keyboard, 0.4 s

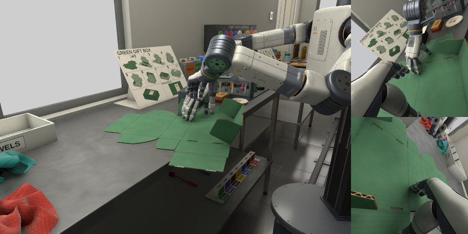R 88 334 980, -12 99 8, -65 -2 -76, 96, tips 15 -13 123, 21 106 124, 4 106 125, -13 106 122, -28 101 104. L 94 227 794, -4 98 20, 25 20 -95, 96, tips 15 12 123, 21 -105 124, 4 -107 125, -12 -107 122, -28 -105 102. Base. Camera 348, -1 33 94, 100 2 0

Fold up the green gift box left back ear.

R> middle -1 0 1 L> a65 f7 s38 k2 q10 l1
